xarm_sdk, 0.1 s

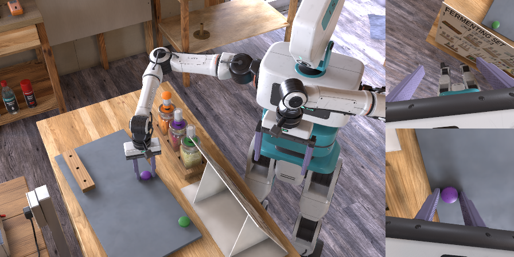R 387 -489 26, 0 0 -100, 61 -79 0, 49. L 440 18 375, 0 0 -100, 0 -100 0, 128. Base. Camera 1362 165 1374, -66 -30 -69, -41 91 -1
right.set_servo_cartesian([386.7, -488.9, 26.1, 179.8, -0.1, 37.5])
right.set_gripper_position(326)
left.set_servo_cartesian([440.3, 17.7, 374.9, 180.0, -0.1, 0.1])
left.set_gripper_position(850)
base.move(0.0, 0.0, 0.0)

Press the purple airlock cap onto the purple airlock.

right.set_servo_cartesian([386.7, -488.9, 26.0, 179.8, -0.1, 37.5])
right.set_gripper_position(193)
left.set_servo_cartesian([440.2, 17.7, 374.7, 180.0, -0.1, 0.1])
